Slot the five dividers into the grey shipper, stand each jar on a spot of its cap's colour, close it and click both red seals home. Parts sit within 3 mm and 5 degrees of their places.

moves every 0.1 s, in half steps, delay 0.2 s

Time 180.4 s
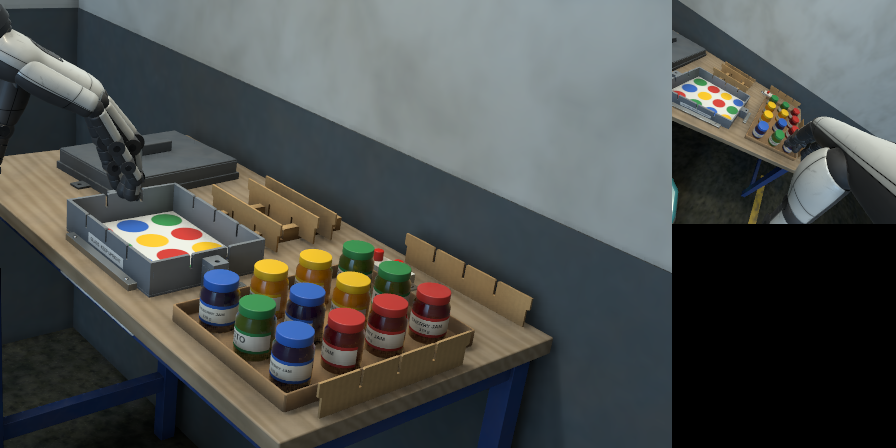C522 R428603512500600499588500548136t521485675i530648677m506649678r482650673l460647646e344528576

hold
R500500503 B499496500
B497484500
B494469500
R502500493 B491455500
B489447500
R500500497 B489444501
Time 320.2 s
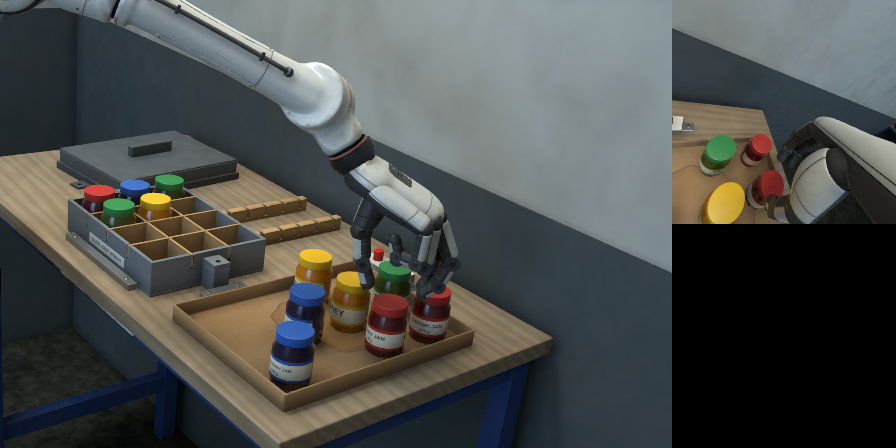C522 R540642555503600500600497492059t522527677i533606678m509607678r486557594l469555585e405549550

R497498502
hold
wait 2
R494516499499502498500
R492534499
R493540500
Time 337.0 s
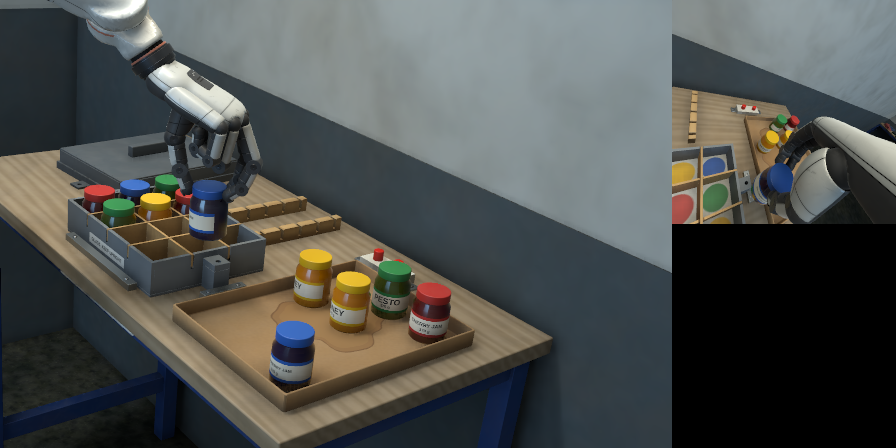C522 R461625590506600500599494491043t521533676i535596678m509598678r486561579l469560572e338530541

R414504561
R426518552
R444532539
R467538522
R489534508
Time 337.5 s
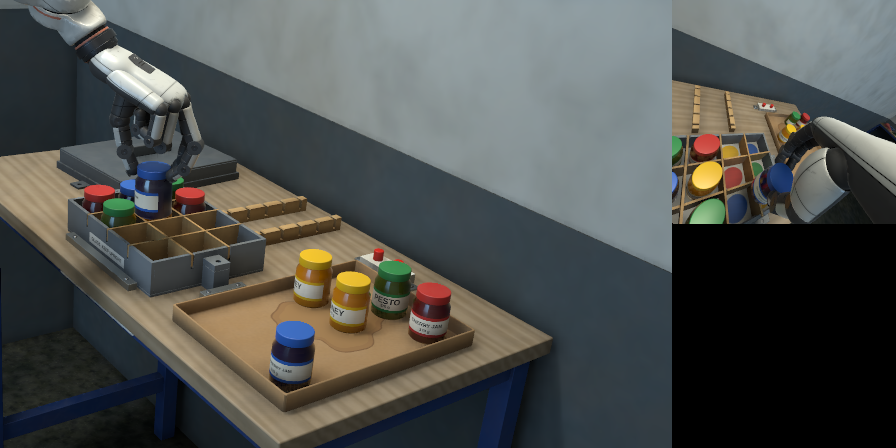C522 R441628604505600500599495491043t521533676i535596678m509598678r486561579l469560572e335532533

R498522501
hold
hold
hold
R500498500
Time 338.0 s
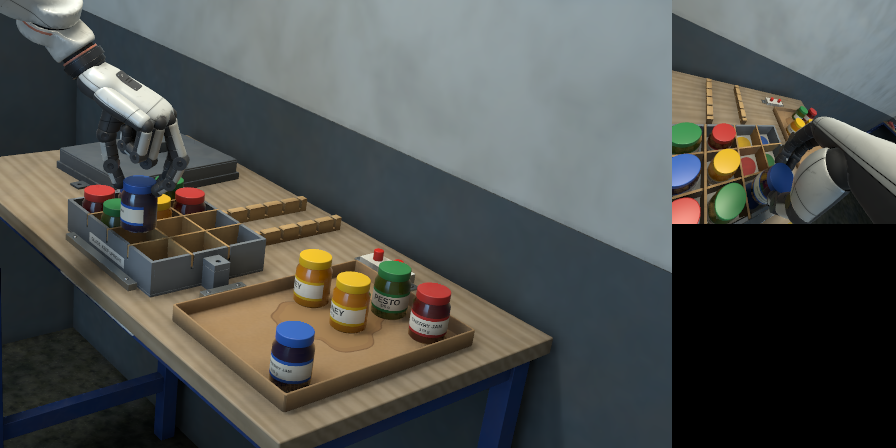C522 R438634606504600500600496492043t521533676i535596678m509598678r486561579l469560572e337531534

Rt503519496i498490498
hold
hold
hold
hold
R500498497
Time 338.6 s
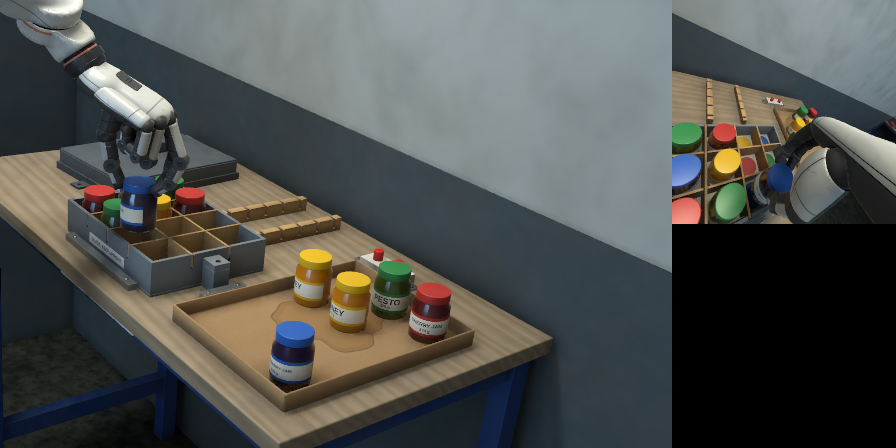C522 R438634606504600500600496492044t522533677i534597678m509598678r486561579l469560572e337531534

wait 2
R502498499
hold
R500500500
R500516500
R500534500500500497500
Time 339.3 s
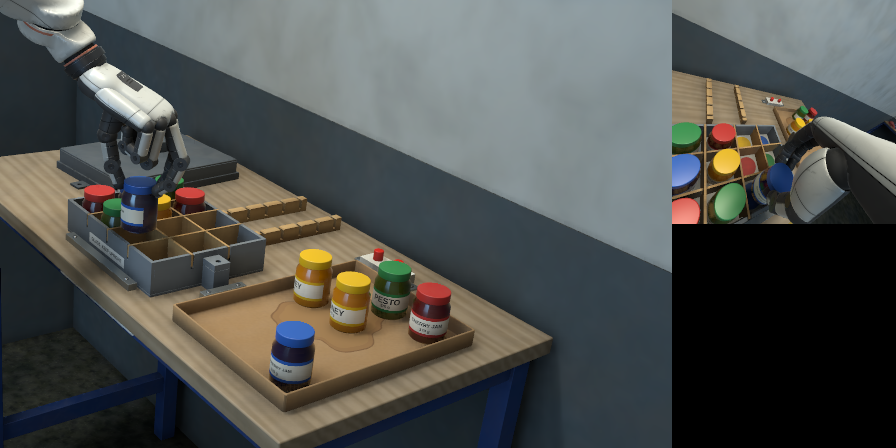C522 R438635606504600500600496492043t522533677i534597678m509598678r486561579l469560572e337531534

R500552500
R500558500t501519496
R499550498
R499534498
R499516498
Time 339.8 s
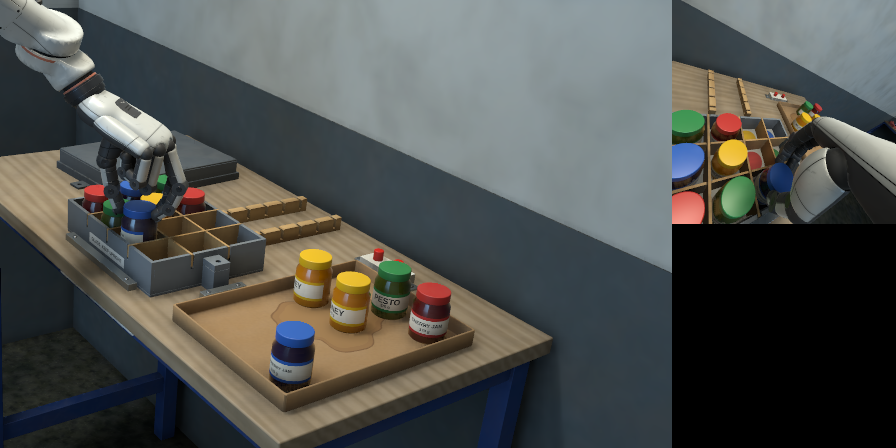C522 R438648606504600500600496492043t521533677i534597678m509598678r486561579l469560572e342530540

hold
hold
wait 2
R500500497
R500504497
R500504497
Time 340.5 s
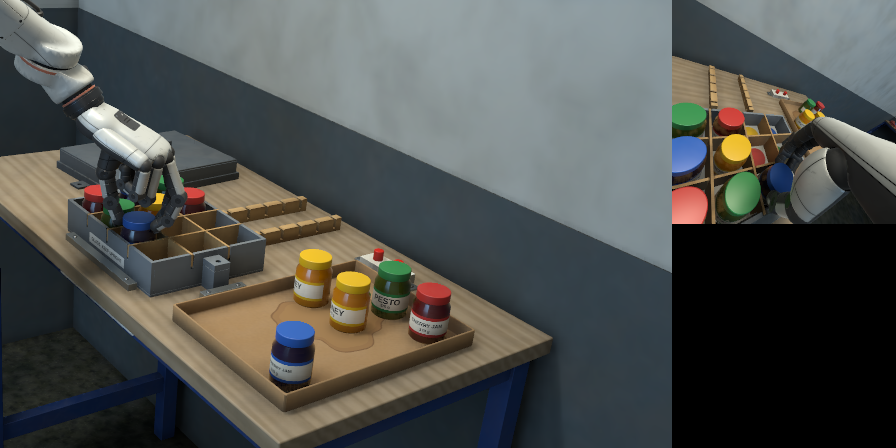C522 R438650606505600501600495492043t521533677i534597678m509598678r486561579l469560572e344530541

R500504500t500514497i499492498m500494498
Rt500505499i500497499m500498499
R499502498t500499500i500501500m500501500
Rt501498500i500501500m500501500
Ri500501500m500501500
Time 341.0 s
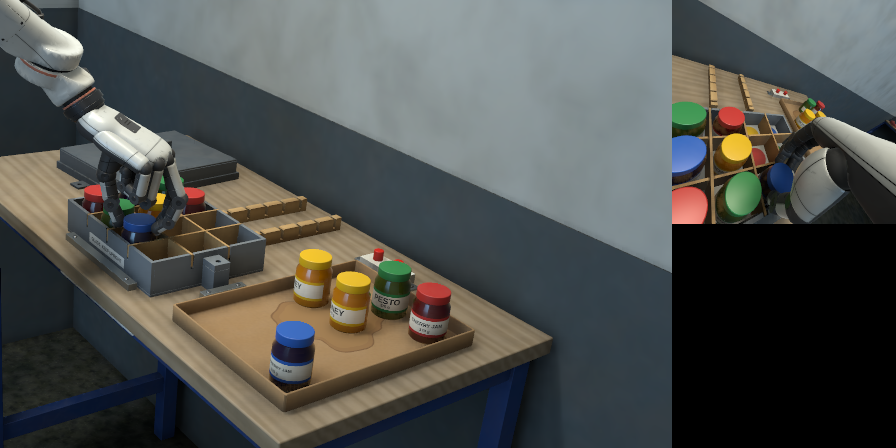C522 R439651606505600501600495492046t521531676i534598678m509600678r486561579l469560572e344530542

Rt500498500i500502500m500502500
Rt500496500i499506500m500504500r500499502l500499502
Rt500497500i499506500r500496504
Rt500499500i500503500r500498508l501497507
Rt500501500r500499506l502496506
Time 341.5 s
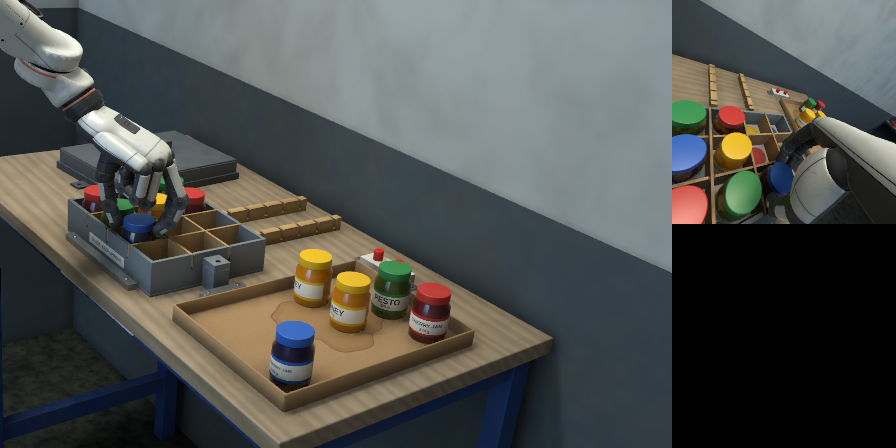C522 R438651606505600501600495492055t521528676i534604679m509604678r486559582l469559574e344530542

Rr500500504l501498507
Rr500500503l500499505
Rr500500503l500501504
Rr500500503l501500502
Rr500500503l501500501
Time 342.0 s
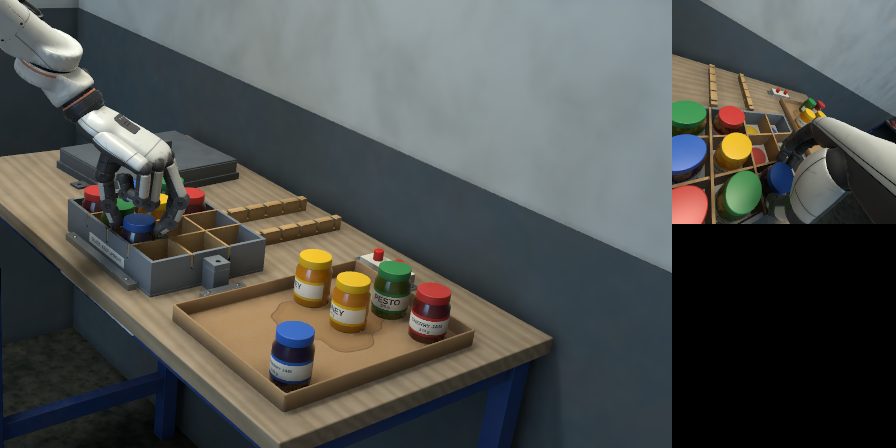C522 R438651606505600501600495492055t521528676i534605679m509604678r486558590l469555583e344530542

R499496498r500500503
R499476498
R505456496t500498500i499502499m500502500
R530452490
R556464481i500502500m500502500
R580480473
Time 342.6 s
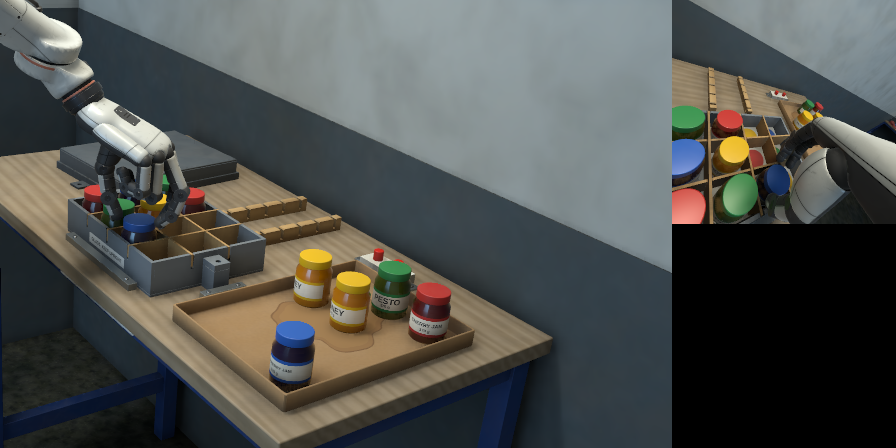C522 R439645605505600501600495492057t521528676i534605678m509605678r486557594l470555584e341530539

R593494471
R602500467
R602500467499502498500
R601498465
R602500467
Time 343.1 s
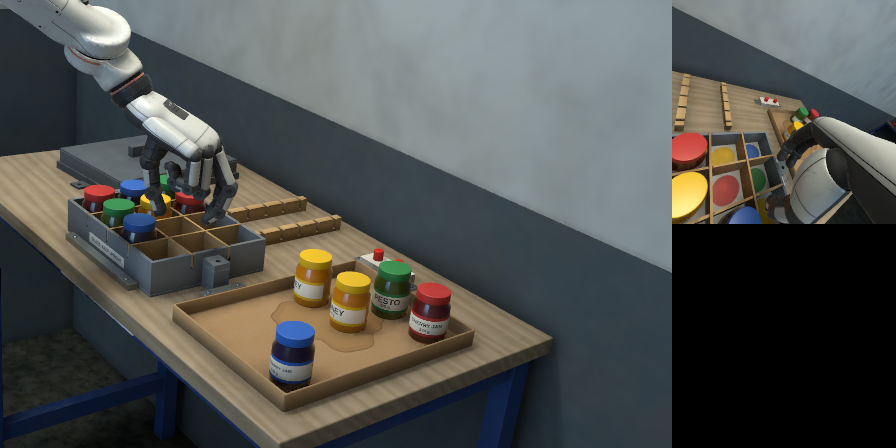C522 R463642598503600500600497492059t521527676i534607678m509607678r486557594l470555584e352529549

R599500466
R599500466500500497500
R599498466
R602498467
R601498468
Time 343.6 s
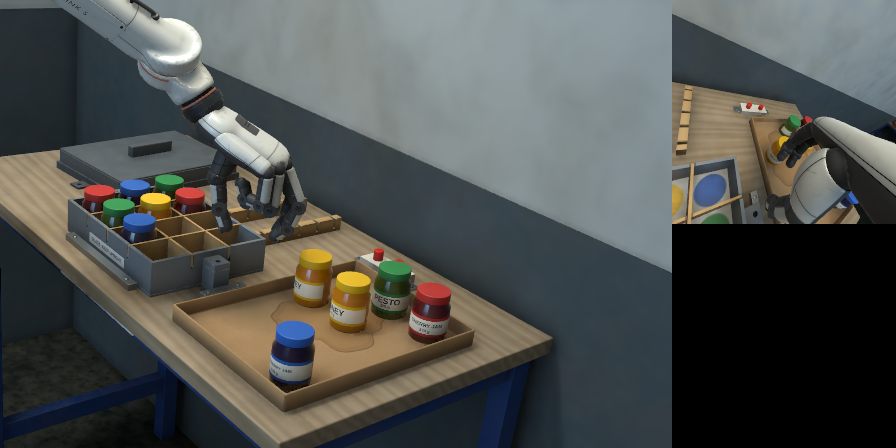C522 R493642589503600500600498492059t521527676i534607678m509607678r486557594l470555584e371532555

R599500466
R601500465
R599498466
R599498469
R601498468
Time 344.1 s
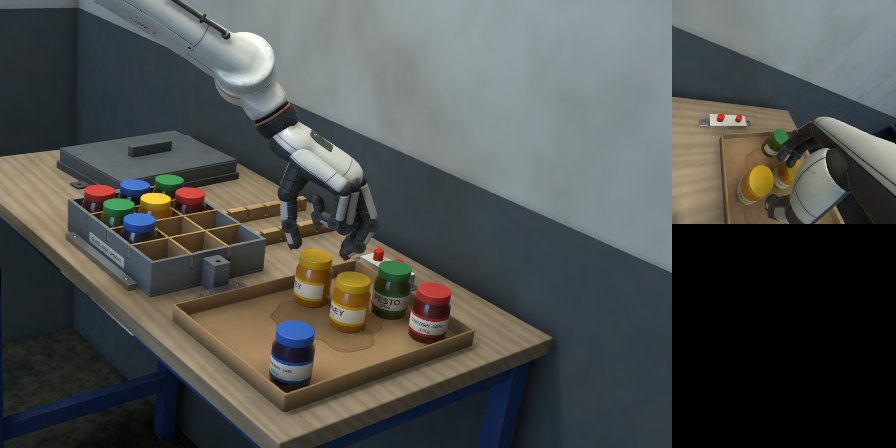C522 R518642581502600500600498492059t521527676i534607678m509607678r486557594l470555584e392540557

R602500467
R598500467
R590500471
R581500475
R559498482
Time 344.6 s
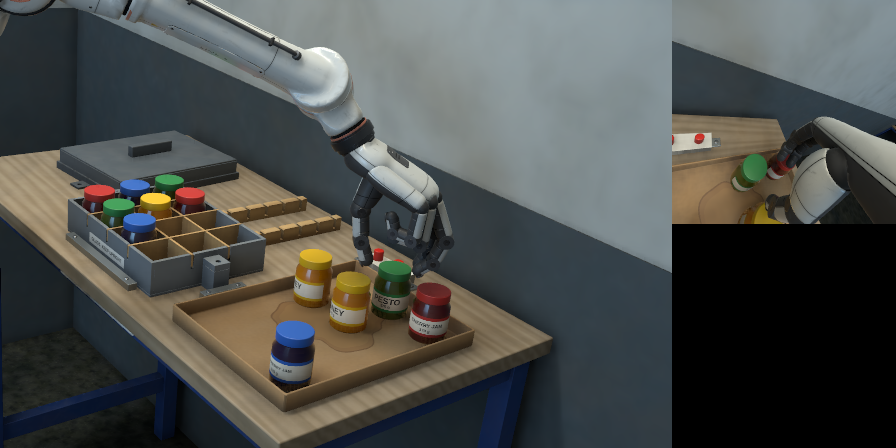C522 R547642572502600500600498492059t521527676i534607678m509607678r486557594l470555584e412555556

R537498490
R516498495
R506500498
R500498500499500498500
hold
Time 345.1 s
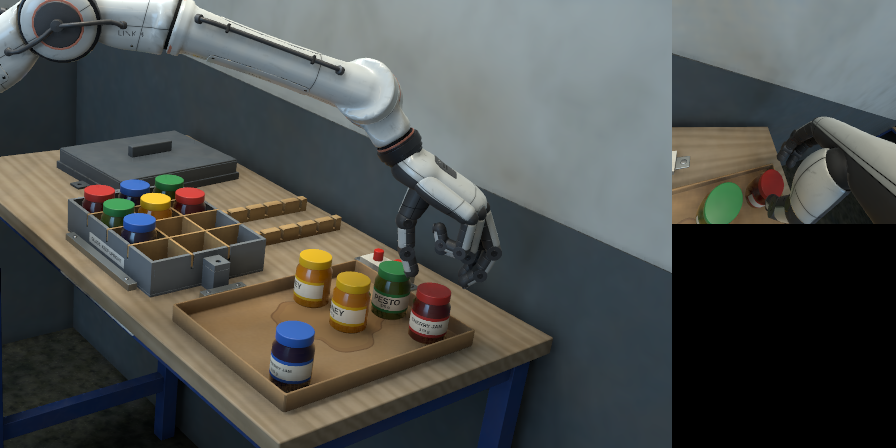C522 R557642569503600500600497491059t521527676i534607678m509607678r486557594l470555584e420563556

hold
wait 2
R496496501
hold
R497496502
hold
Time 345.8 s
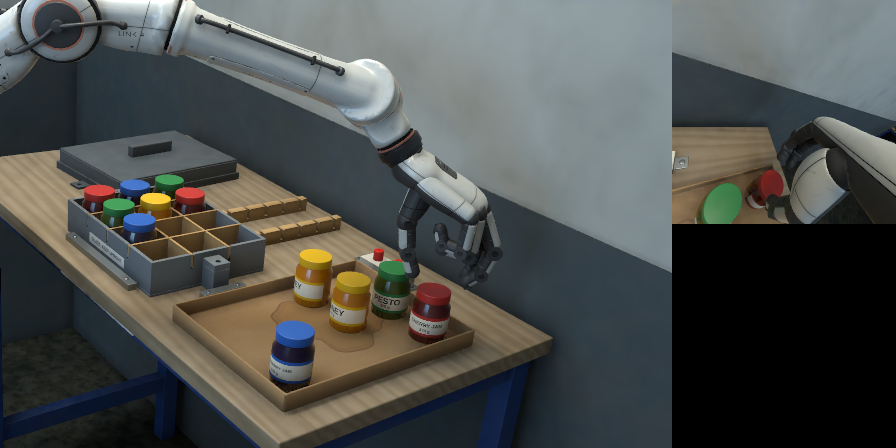C522 R557642569504600499600496492059t521527676i534607678m509607678r486557594l470555584e419563556

hold
hold
R494516499
R494536499
R494542499
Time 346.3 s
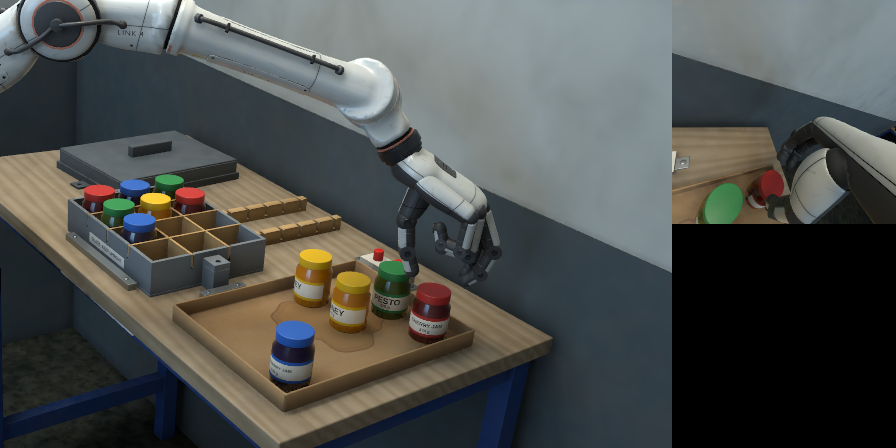C522 R557643569504600499600496492059t521527676i534607678m509607678r486557594l470555584e419563556

R497530500
R497514500
R497504500
hold
Rt500503500i500497500m500497500
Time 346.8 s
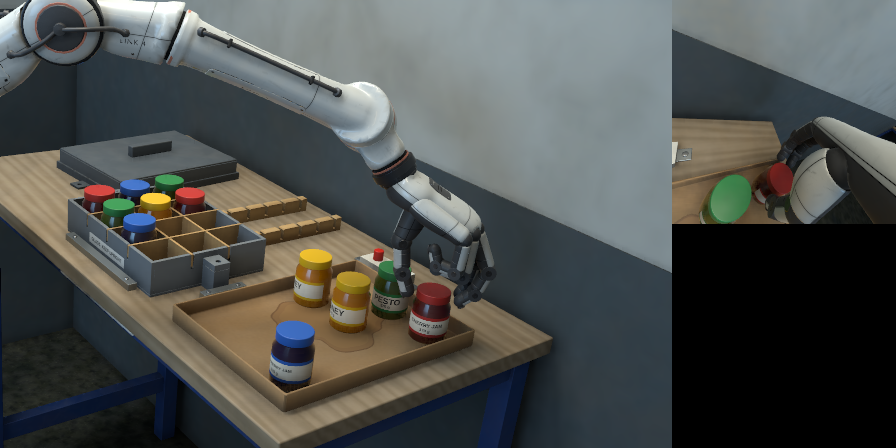C522 R556650569504600499600496492059t521527676i534607678m509607678r486557594l470555584e420564556

Rt500505500i500495500m500495500
Ri500495500m500495500
Rt500504500i500495500m500495500
Rt500503500i500495500m500495500
Rt500499500i500494500m500495500
Rt500501500i500499500m500499500
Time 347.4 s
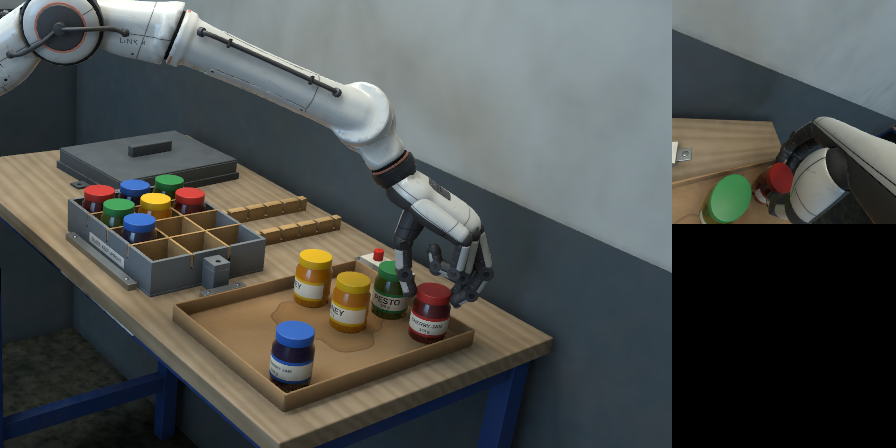C522 R556650569504600499600496492047t522532676i534600678m509600678r486557594l470555584e420564556

Rt500508499i499497499m500497499r500500498l500500499
Rt501516497i499495498m500495498r500500496l500500496
Rt501520496i499492498m500492497r500500496l501500496
Rr499500496l501501496
Ri499491498m500491497r499500496l501501496
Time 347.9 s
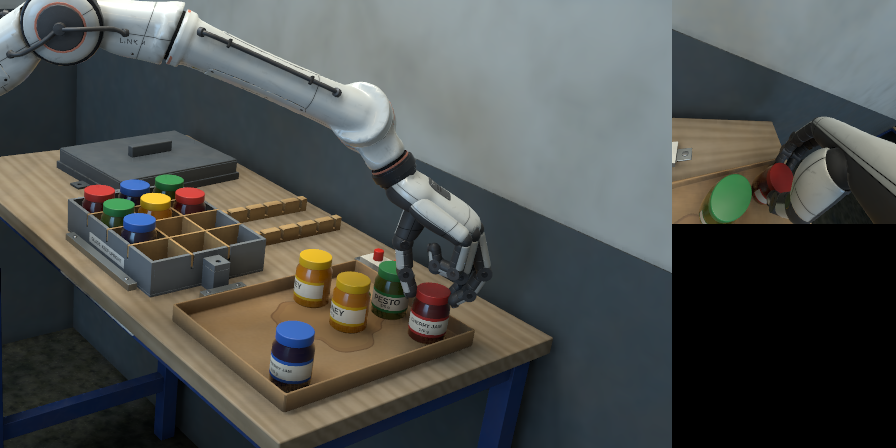C522 R556650569504600499600496492044t521533676i534598678m509598678r486557590l470556581e420564556

Rr500501496
Rr500501496l500501497
Rr500501496l500501497
R498492501
R498472501t502519496r500501497l500501497
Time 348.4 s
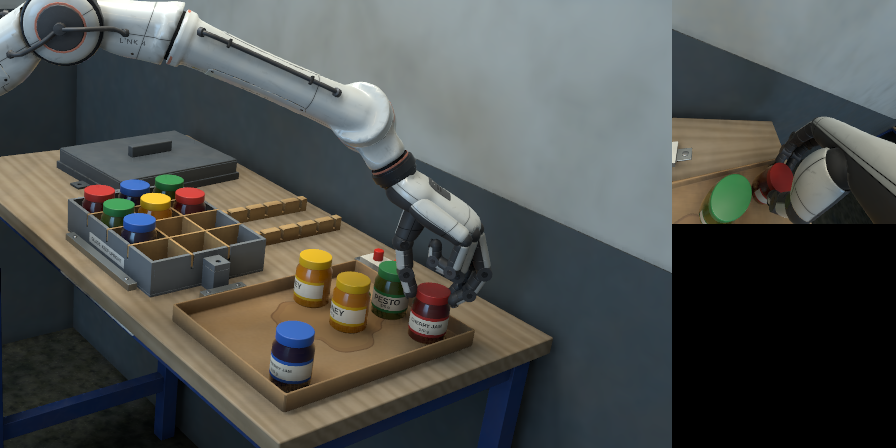C522 R556650569504600499600496492043t521533676i534598678m509598678r486558584l470557575e420564556

R497446500
R497420500r499502498l500501498
R493408500
R477408509
R455422520r500502499
